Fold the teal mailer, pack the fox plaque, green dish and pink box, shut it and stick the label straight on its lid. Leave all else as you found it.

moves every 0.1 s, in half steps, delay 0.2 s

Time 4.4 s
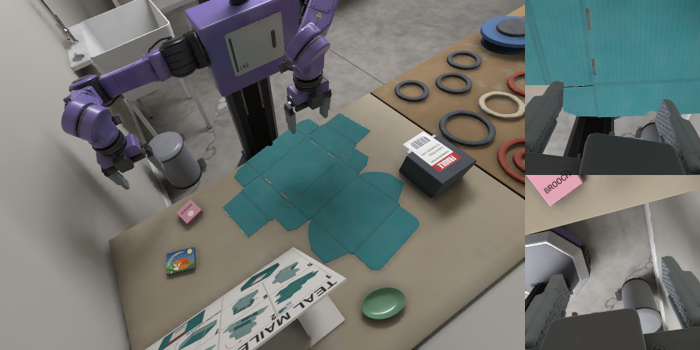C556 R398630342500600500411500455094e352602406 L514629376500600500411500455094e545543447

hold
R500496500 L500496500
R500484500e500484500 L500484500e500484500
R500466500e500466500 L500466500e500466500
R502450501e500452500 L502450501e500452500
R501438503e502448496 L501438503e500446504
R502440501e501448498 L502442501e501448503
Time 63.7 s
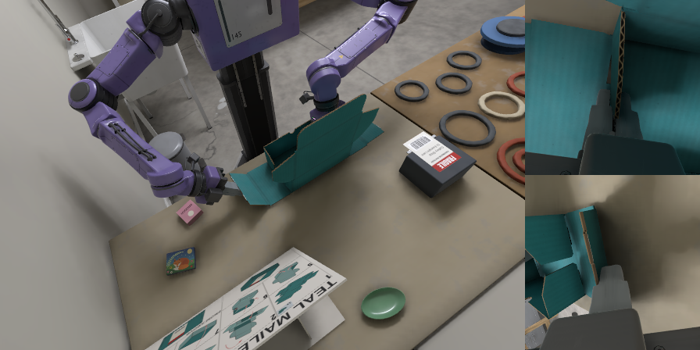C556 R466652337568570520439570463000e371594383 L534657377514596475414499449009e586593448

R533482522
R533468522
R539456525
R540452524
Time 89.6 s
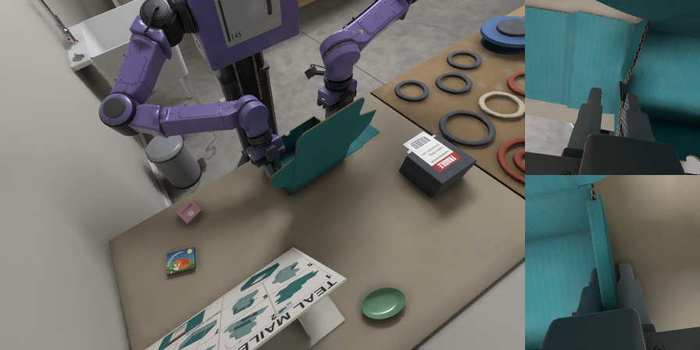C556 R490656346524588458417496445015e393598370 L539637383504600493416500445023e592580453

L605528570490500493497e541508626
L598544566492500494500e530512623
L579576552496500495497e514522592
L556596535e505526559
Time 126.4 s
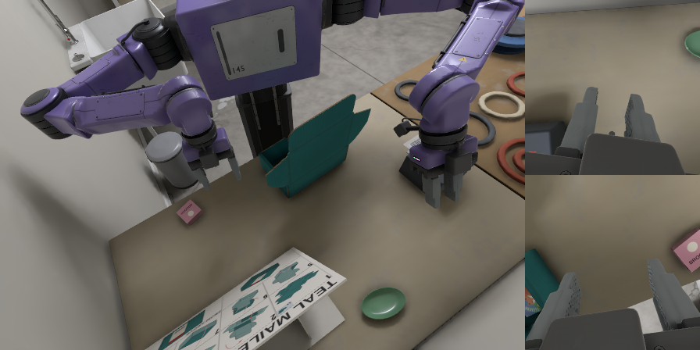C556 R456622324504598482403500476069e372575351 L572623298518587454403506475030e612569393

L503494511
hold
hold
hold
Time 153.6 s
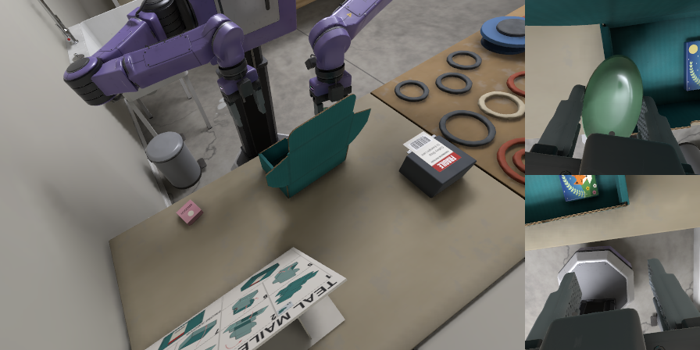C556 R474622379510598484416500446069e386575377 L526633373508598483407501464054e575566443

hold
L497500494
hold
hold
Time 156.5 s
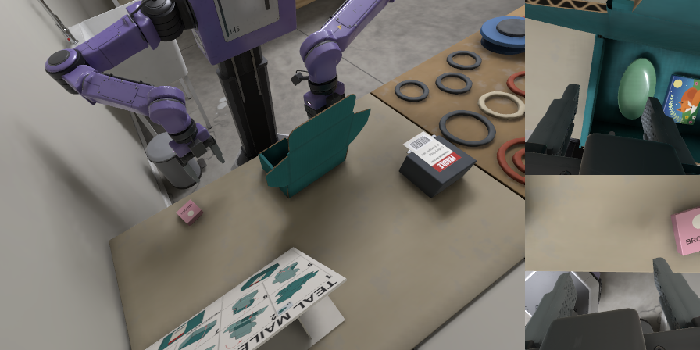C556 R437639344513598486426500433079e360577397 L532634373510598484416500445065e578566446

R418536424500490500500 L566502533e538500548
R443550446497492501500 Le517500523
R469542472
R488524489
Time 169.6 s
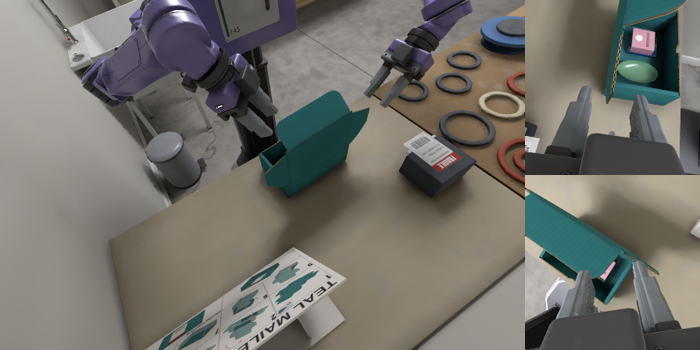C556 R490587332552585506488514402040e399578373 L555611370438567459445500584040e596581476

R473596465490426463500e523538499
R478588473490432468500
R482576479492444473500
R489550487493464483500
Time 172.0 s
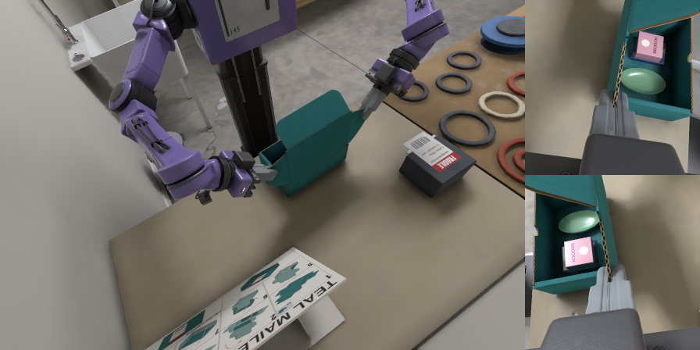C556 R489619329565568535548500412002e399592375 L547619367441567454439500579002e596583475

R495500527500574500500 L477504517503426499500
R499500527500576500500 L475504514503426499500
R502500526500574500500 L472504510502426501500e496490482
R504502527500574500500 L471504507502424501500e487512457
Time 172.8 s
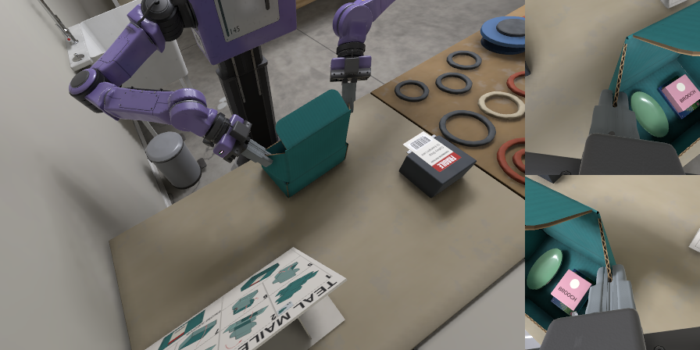C556 R488619338568567470460499408002e374587386 L539619371500567426400501501002e595579471

R523502517501578498500 L474504486500420500500e419506380
R519500510501566498527 L481504485498432499527
R505500498500542500500 L497502496498458499500
R488498489502518501526e511508497 L514500508500482500534
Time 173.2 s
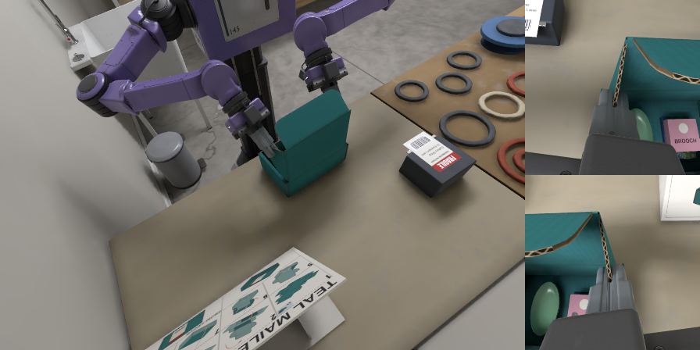C556 R491619343545567440420500440002e385591380 L534619370537567436413501451002e582579450

R469490486503504499500 L528490524500498504500
R458480489510494494500 L528478536499506511500
R451456503528484486500 L517454548498516533500e564494584
R449436511549472476500 L509434550497528555500e576498620
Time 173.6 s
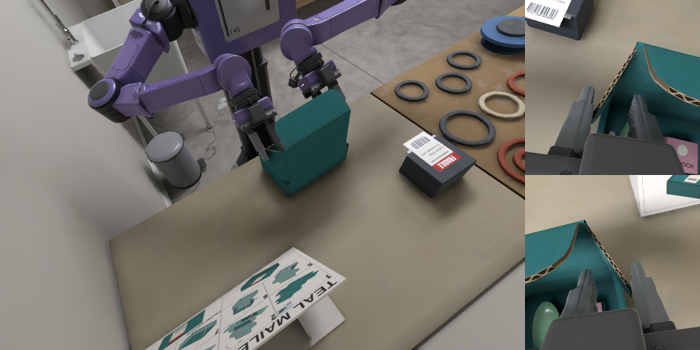C556 R489619341537567436413501451036e384590380 L536619371544567440420499440036e583578452

R460436485563464468500 L529438531498536572500e579512654
R476452448565462464500 L559456504494538574500
R490480426554468468500 L576484482493532560500
R498504424538476475500 L575504470492522544500
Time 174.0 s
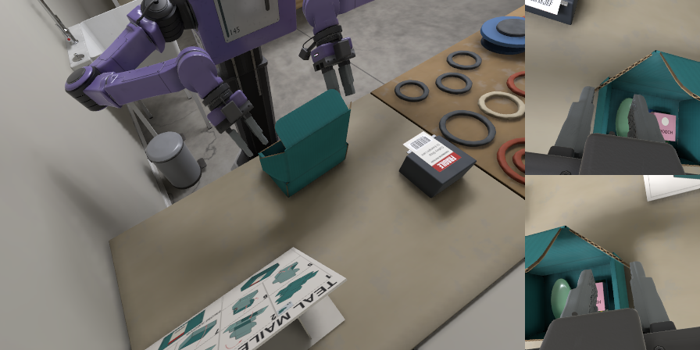C556 R480609340555576465424528441036e372583386 L540609379509576435416471454036e596580475

R498520431527484483500 L563518471495516534500
R499526438525486486500e547532475 L555526473496514529500
R510542444525486486500 L549542467497514528500
R524560456525486486500 L535558460497514528500
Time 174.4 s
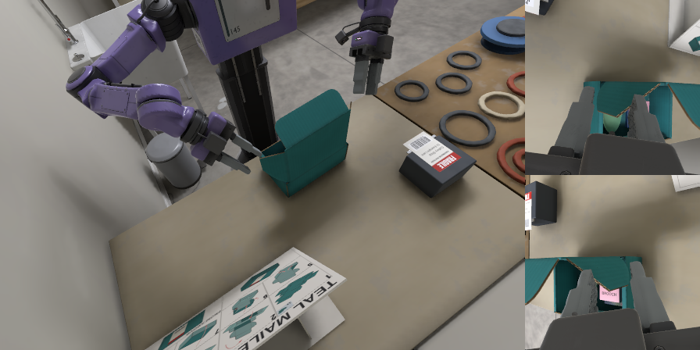C556 R480610327569572492439553441036e378586382 L553610374479572434422447467036e599583487

R536560497523488487500 L491558466497514526500e489540478
R541544542516490491500 L443544479499510520500e488536475
R542520566510494494500 L420520489499506511500
R539504566 L422504490
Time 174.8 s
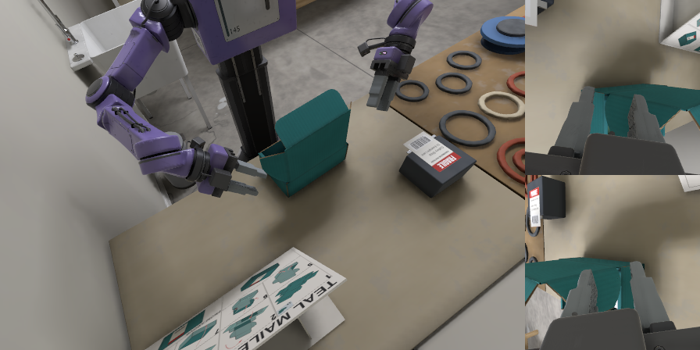C556 R484619322575566510449566446036e387592379 L556620368461566435430434475036e597589485

R539500550 L437498487
R537502536e504508500 L453502482
R528502520 L470502484
R515502510
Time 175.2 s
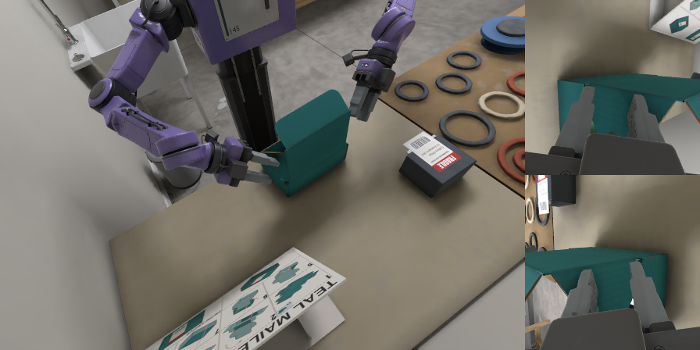C556 R491620333576564513451569447035e386593380 L543621366459564436431432476036e595590479

hold
hold
hold
hold
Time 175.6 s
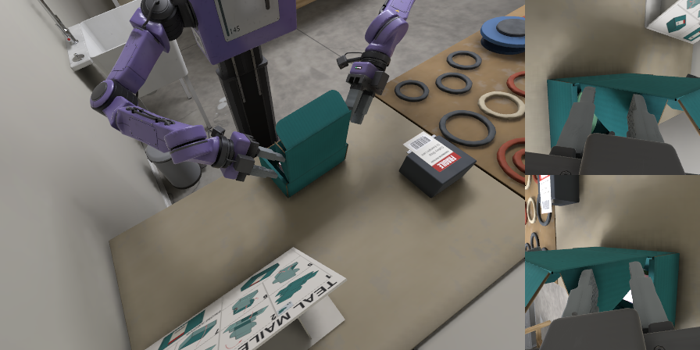C556 R493620334576564512450569447034e386593380 L541621365459564435431432476035e595590478

R503504511 L489504503502502501500
R498508517 L485508510
R490514531 L478514524
R482522542 L469522536e503510520
R478532549 L464532542e502514522
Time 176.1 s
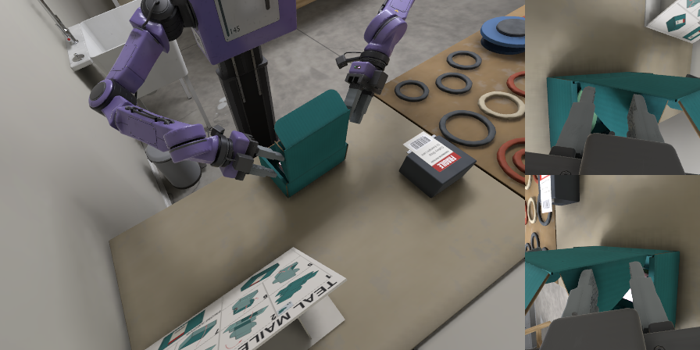C556 R492621336576564512451569447035e384593381 L540621367459564435432431476035e596590480

R478540549501498503500 L464540542
R483550545 L467548537
R485556540 L470556531
R488560535 L472560526
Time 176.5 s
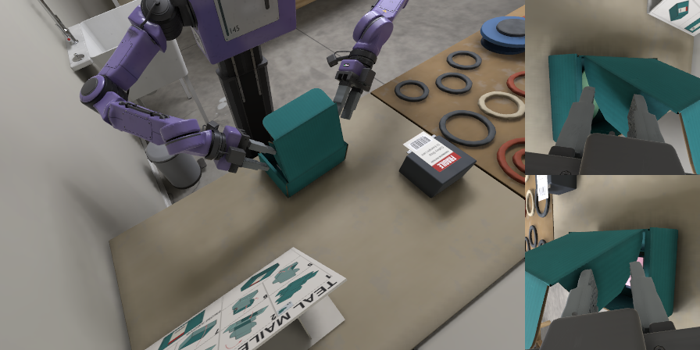C556 R486625344577563511451569447035e376593386 L535625375459563434432431477036e596592485

R491560529 L477562522
R494556524e491514513 L482556517
R496550520 L485552515
R491538509 L497538514
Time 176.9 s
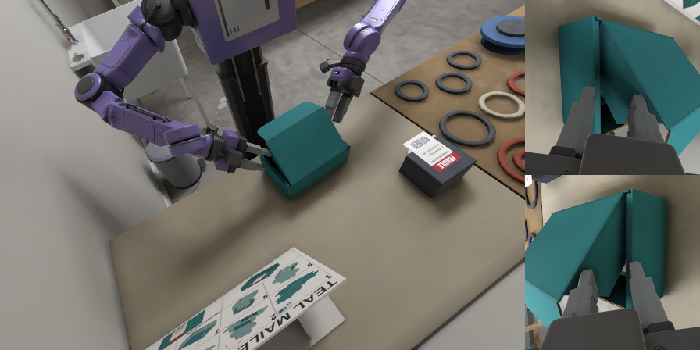C556 R483634349576564512450569447034e372593389 L531635380459564435432431476035e596594488

R480524494 L514526517e500508521
R461510475 L540510526
R445494463 L561500530504502502478
R449464468499496502500 L560488503510506515500
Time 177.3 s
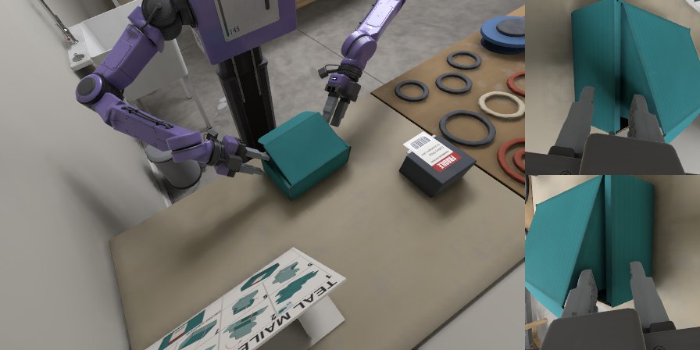C556 R480639348576564513451569447036e370594391 L533640383458564436432431476036e596595492

R462436482498494504500 L547482464521512529500e497504471
R476412489498492504500 L536476429527518539486e485524426
R478398490498490504500 L534476407526518544500e473532397
R482392495495484504500 L533482395522516539500e461530379
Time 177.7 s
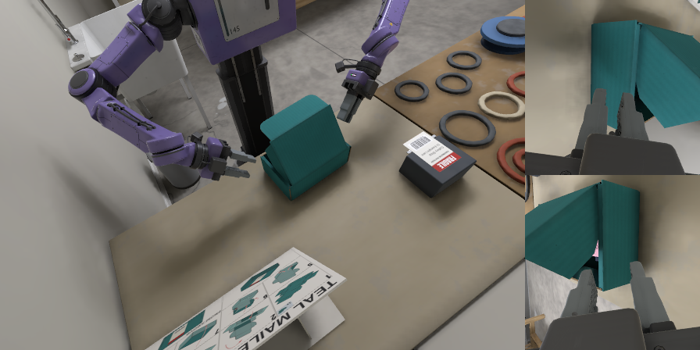C556 R472630344575565514451568445036e368589391 L543638379446564445440425472000e596594489

R490400502488472509500 L529498386
R505418512481460515504 L523510399506504510500
R520442518473444522500 L514512432
R532460521465434527505 L507508470500498500500
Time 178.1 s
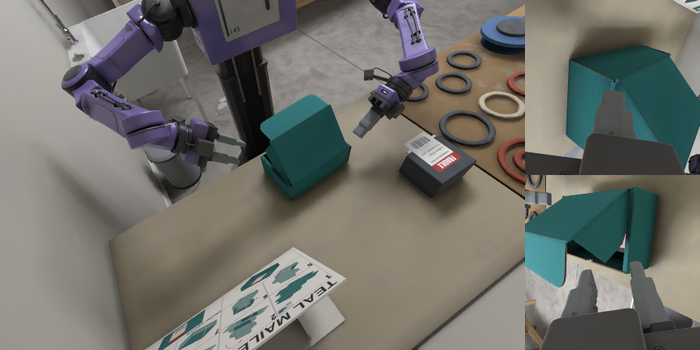C556 R470612344569570520457561434037e370585388 L548636360431558456451418469000e589598468

R539466525460430528500
R540470526459428530503
R537470524459428530500
R537470520460428528500e592468459
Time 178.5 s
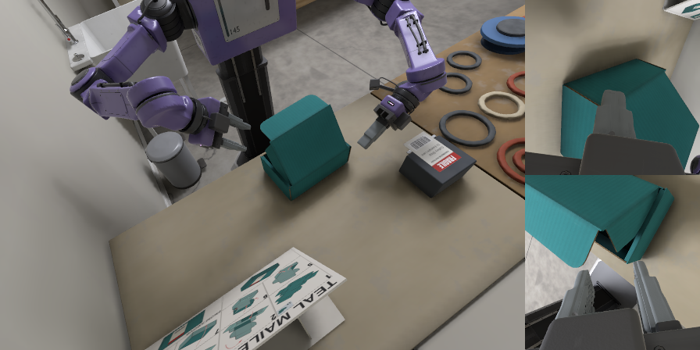C556 R476605348545585527482538409045e384582379 L549637356431558456452418469000e587599464

R536470517460428528500e585464468
R539468516460430528504e587462474
R539468516459430530500e583456481 Le500500500
R544470519463434528500e577458487
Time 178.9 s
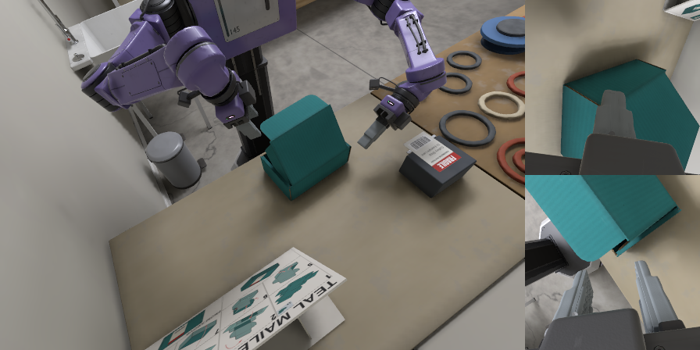C556 R483600352519597518521514403049e400576372 L549637356431558456452418469000e587598465

R557478529470446522500e579464492 Le500506500
R573488541479462514500e574464497
R587502554
R598506562495494502500
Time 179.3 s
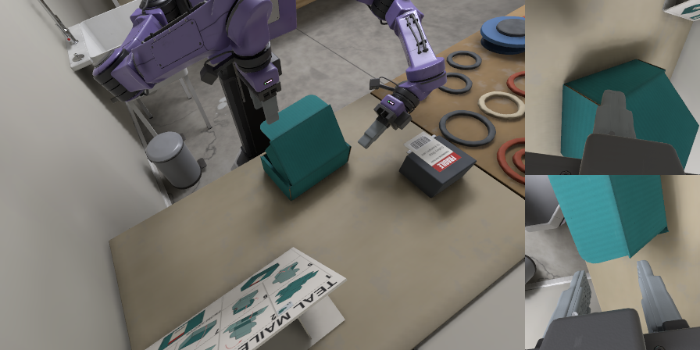C556 R493596357501600502552501415049e414569370 L549637357431558456451418469000e587599465

R603512567
R590512560e580502511
R557508537e554504509
hold
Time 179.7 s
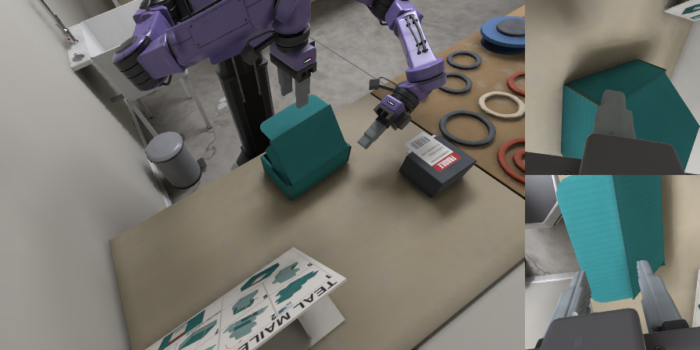C556 R510597368499600499555500416049e430565372 L549637356431558456452418469000e587599465

R503502504501500498500
R497500501
hold
R501512498 L494504494
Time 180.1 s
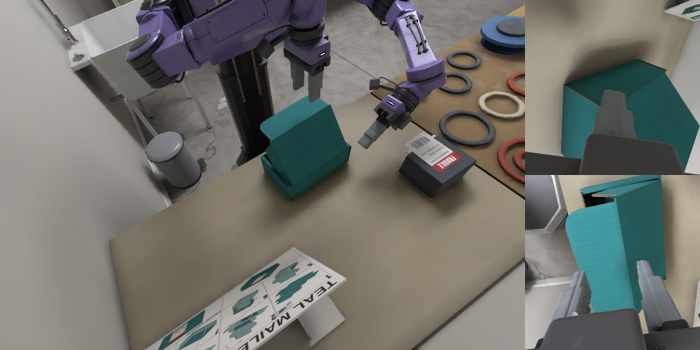C556 R513598370500600500555500416049e432566372 L549637356431558456451418469000e587599465

R501546498 L478516481
R500576496e491554495 L459528467
R498582495 L449536459
R498572495501500498500 L443536463
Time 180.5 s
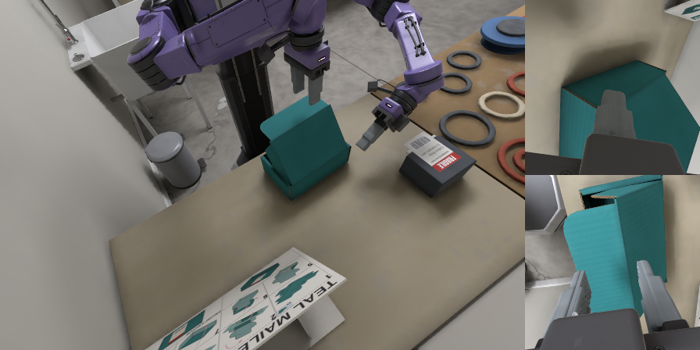C556 R513604370500600500555500416049e432571372 L546639354431557456452418469000e585600462

R500556500497500496500e487546500 L440530477
R499548506492500494500e482544499 L446520491
R498544508487500491500e479544500 L464510499
R498546504482500488497e472546501 L484504500
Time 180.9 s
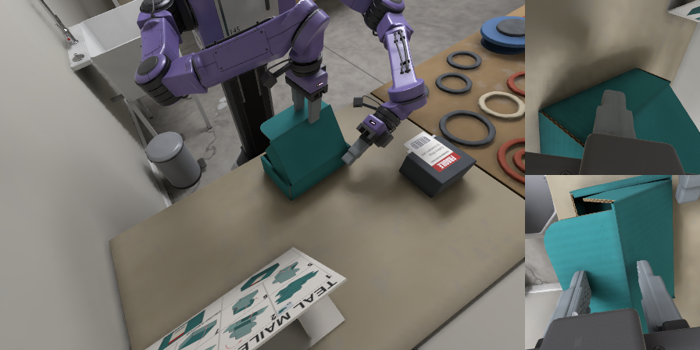C556 R513616369502600498555498416049e430579372 L535645349431558456451418469000e580602456

R501546498476500485500e476546503
R503542495473500483500e470548505 L500500500499500502500
R504534493469500481500 L500500500
R505526491470500479497
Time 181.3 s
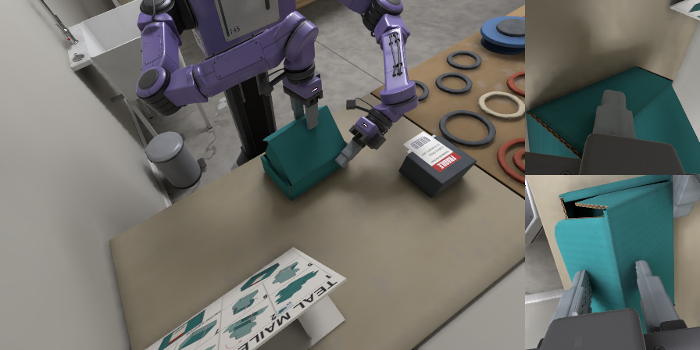C556 R513624370510598485554482418046e425587372 L533645349431557455452418469000e579602456

R505520491470500479500
R503520495472500480503
R498526504473502483500e473534508
R492532511476502485506
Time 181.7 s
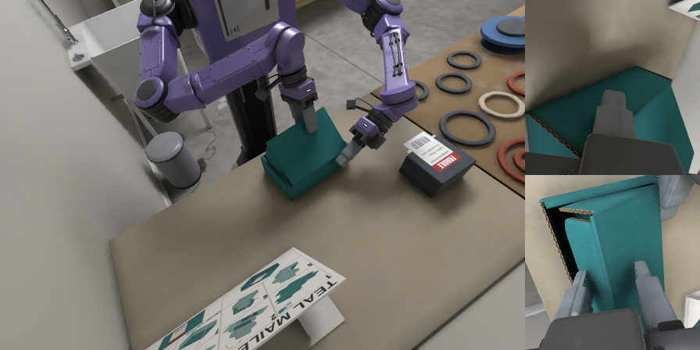C556 R513627369522592468551461423047e420593373 L533645349431557455452418469000e579603456

R490536515482500488500
R490532515489500494503
R492526511504500502500
R493518510513500509504
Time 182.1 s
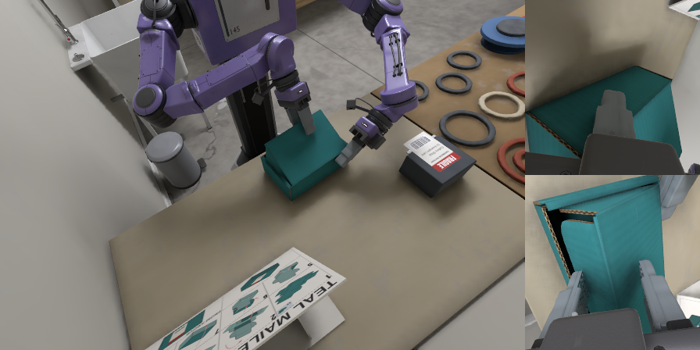C556 R512633371528586458547449428056e415598374 L533645349431557455452418469000e579603456

R494514511518500512500e511502501
R493514512522500514505
R491520516527500517500
R490526515530500521500
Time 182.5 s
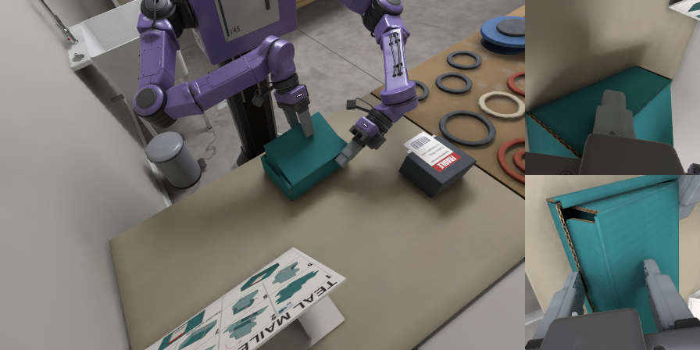C556 R511636373523591465550458424066e417598374 L533645349431557455452418469000e579603456

R492530511529500518500
R495530509522500514500
R497526505
R499520502e504514505
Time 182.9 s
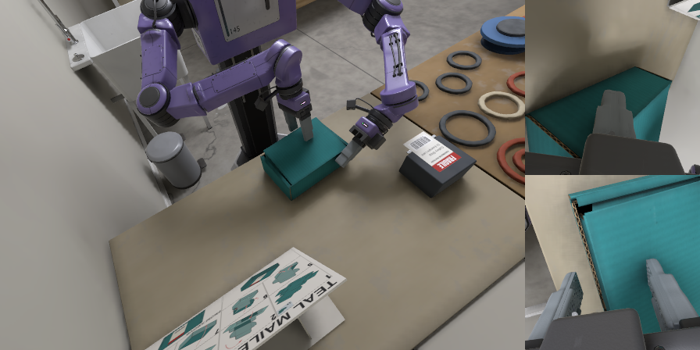C556 R509640375513597481553477419066e419597374 L533645349431557455452418469000e579603456

R499512502 L500500500
hold
hold
R498472504 L532482504
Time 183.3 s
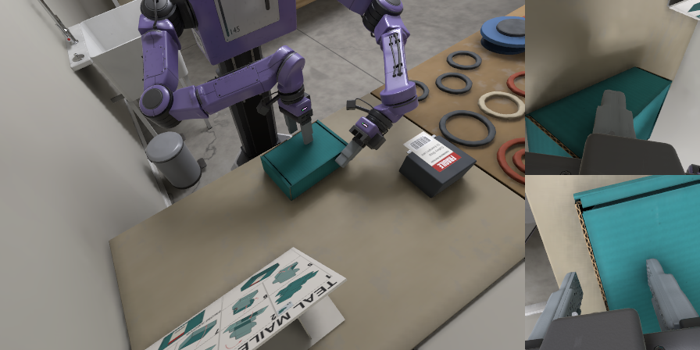C556 R509643375512598482553479418066e420599375 L533645349431557455452418469000e579603456

R495442504 L561462510e519486515
R495416504 L581444527e535478532
R496416507 L575440547e542478548
R499442506 L554436565e551474566
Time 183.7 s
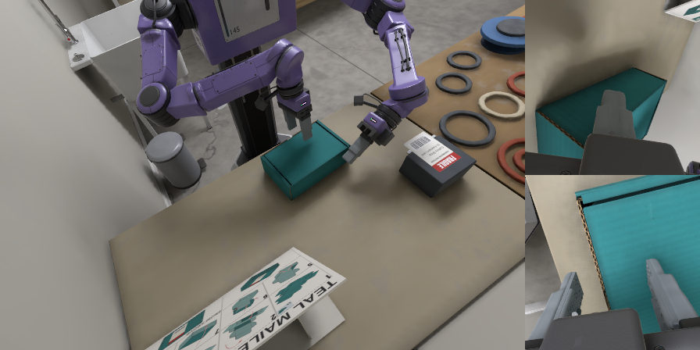C556 R508635376512598482553479418066e420594373 L542640350431557455452418469000e582600459

R498472504 L528436579e551474578
L509438589e549472586
L501442587501502498510e541470581
R500498500 L505464562498512483507e525472550
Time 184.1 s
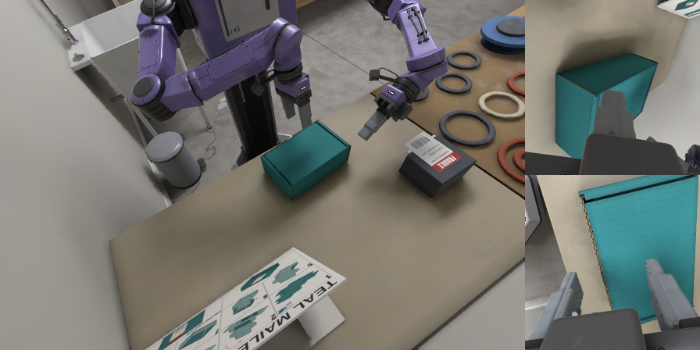C556 R508627377512598483554479418066e420589372 L549629363432557455452418469000e592596472

L517490532492522464500e510476510
L528510508488532446506
L535518498485538435512
L539518498484542428500
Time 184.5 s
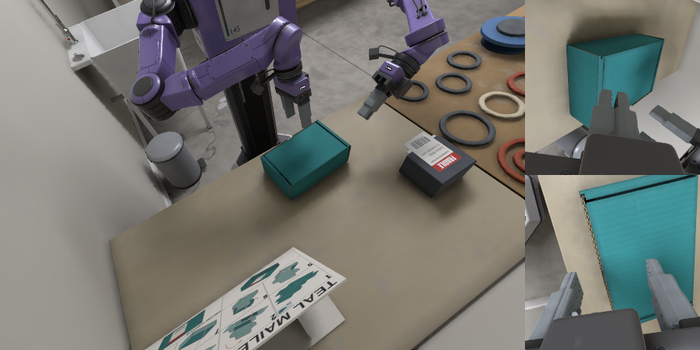C556 R508627377512598482553479418066e420589372 L552625371438567459435427478005e595591477

L543518500483544425506
L546516500482542424500e497486485
L545514497481542426506
L545514497481542426500
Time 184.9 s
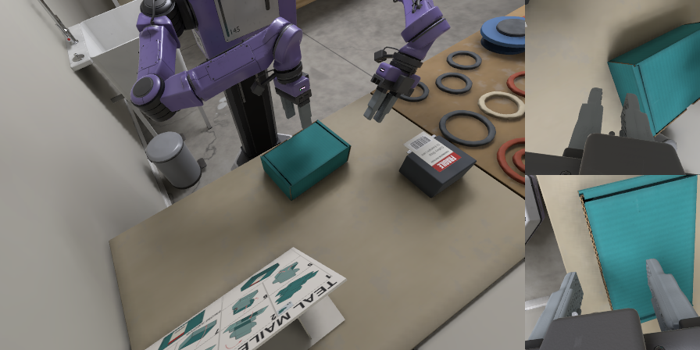C556 R508627377512598483553479418066e420589372 L559628371464586464407463506022e594586473

L546512495483542425505
L546510495483542425500
L545506492482542427500e502502505
L545506492481542426500e503506511
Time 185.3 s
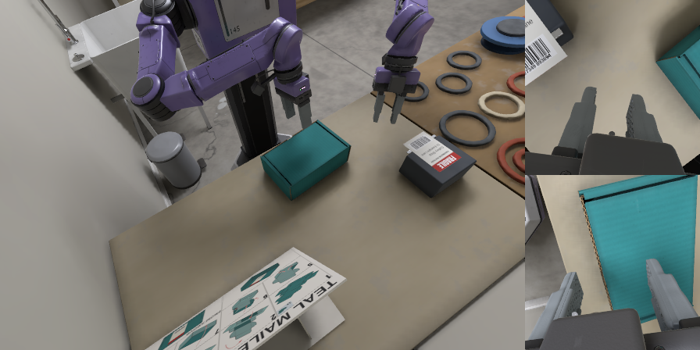C556 R508627376512598483554479418066e420589372 L567631370495591460406509533033e594585473

L543506491481542426500e505508516
L543504491481540426500e504512518
R500500500 L540502492482540427500
L536500492483536434500
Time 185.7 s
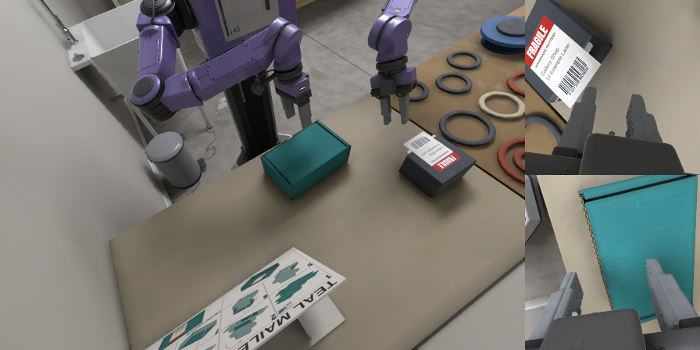C556 R508627376512598483553479418066e420589372 L575632369523582447432552551033e595586475

L528500495486532445500
L518500496490520463500
hold
hold
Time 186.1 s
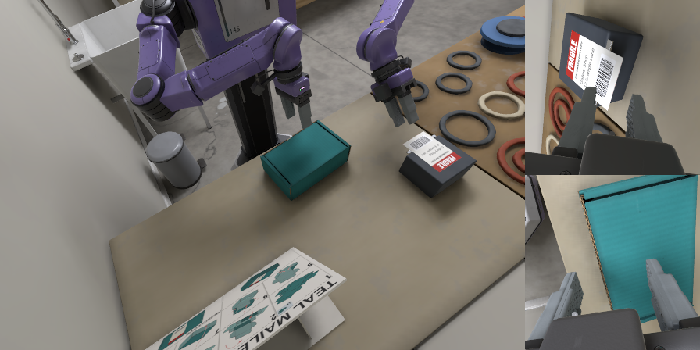C556 R508627376512598483553479418066e420589372 L581632368537566435465575556033e596587479

hold
hold
L510512485
L521526470
L526534464
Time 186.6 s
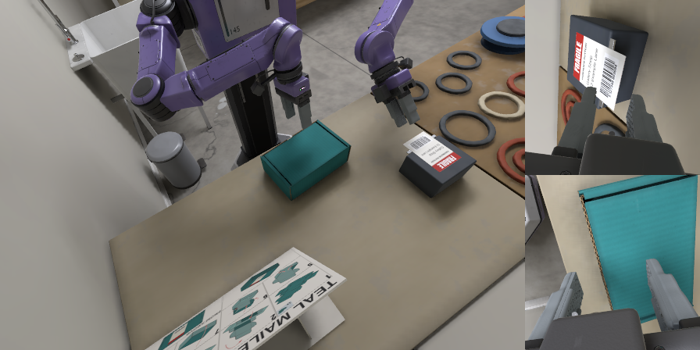C556 R508627376512598483553479418066e420589372 L581632367539564434468577555033e596588479

L521532468
L517528473
L513524475e490516481
L509516482
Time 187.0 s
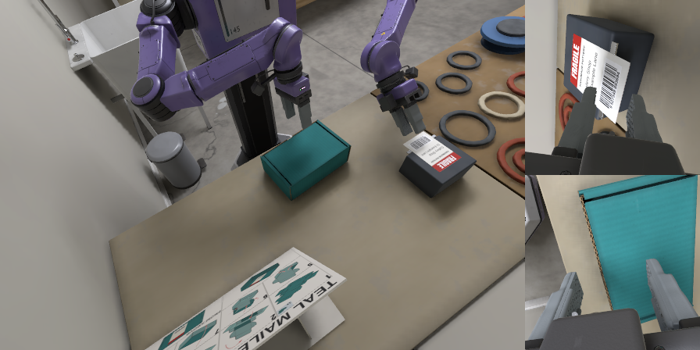C556 R508627376512598483553479418066e420589372 L585638361539564434468577556033e594589475

hold
hold
hold
L499498502500498500467
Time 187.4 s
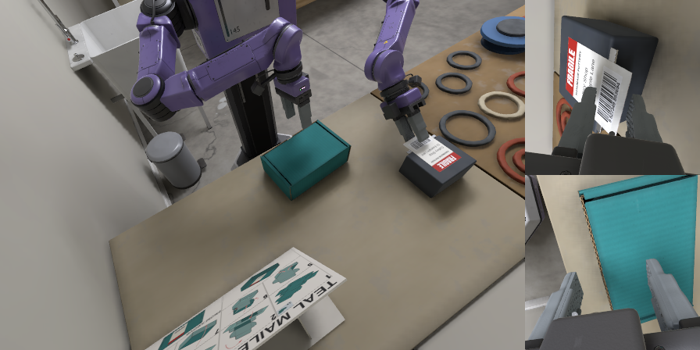C556 R508627376512598483553479418066e420589372 L587641359539564434468577556033e593591473

hold
L500500500
hold
hold
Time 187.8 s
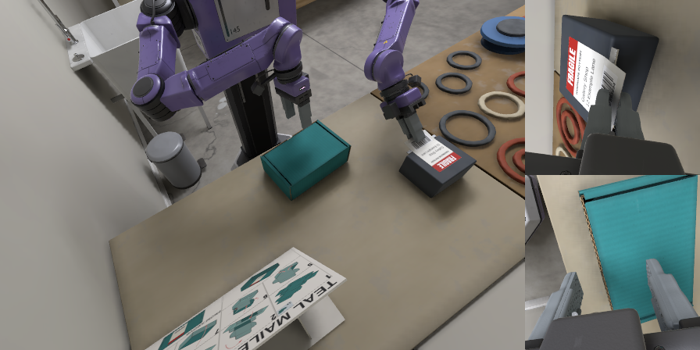C556 R508627377512598482553479418066e420589372 L587639359539563433468577554005e593591473

hold
L499510502
L499502502
L499492502
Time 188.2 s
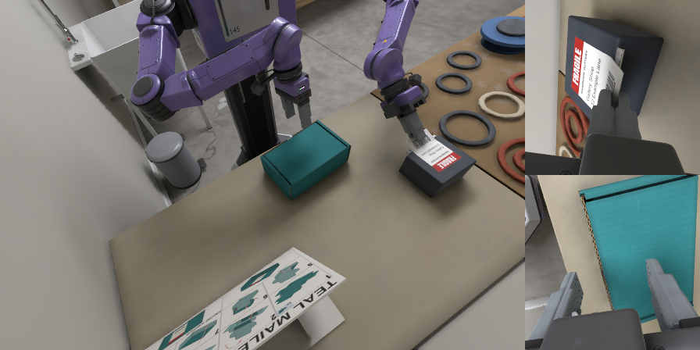C556 R508627377512598482553479418066e420589372 L587639359540563433468578554005e593591473

L499474502
L498458504
L496438507
L497422505e505476503
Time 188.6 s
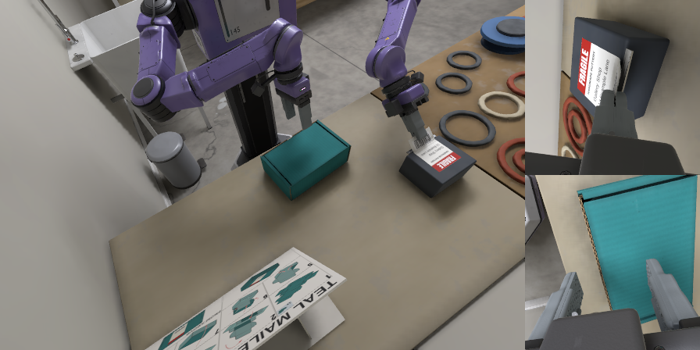C556 R508628376512598483553479418066e420589372 L587635358539564434468577555000e594589473

L499422502502500501500
L501424498
L502430496
L500436500
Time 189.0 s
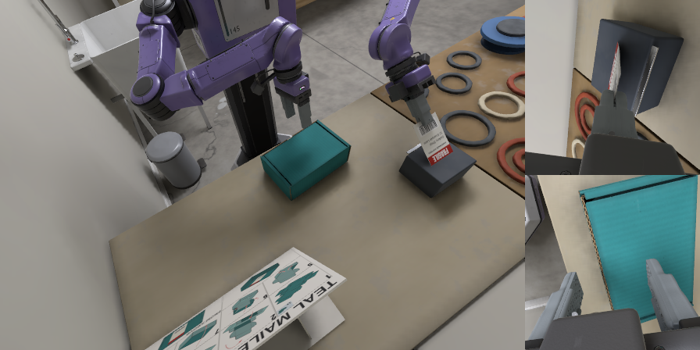C556 R508627377512598483553479418066e420589372 L587621359539564434467577555000e595584474

L499458502
hold
L500496500
L501500498
